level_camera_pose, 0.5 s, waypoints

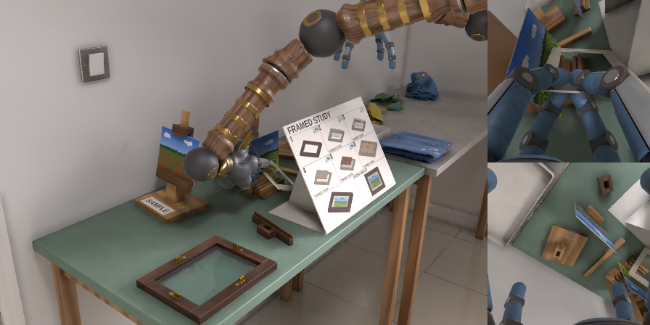R 413 302 1715, 0 100 0, -71 0 -70, 195, tips 0 -110 179, 109 0 179, 0 109 179, -109 0 179. L 35 519 1290, 47 33 82, 88 -25 -41, 6, tips 0 13 179, 14 1 179, 0 -13 179, -13 -1 179. Base. Camera 1433, 0 37 93, 100 0 0
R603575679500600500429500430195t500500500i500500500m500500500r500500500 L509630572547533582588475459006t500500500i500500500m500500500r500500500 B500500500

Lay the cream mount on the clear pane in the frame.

L507618569546538580589476461000t500484488i474499483m500524482r527501482
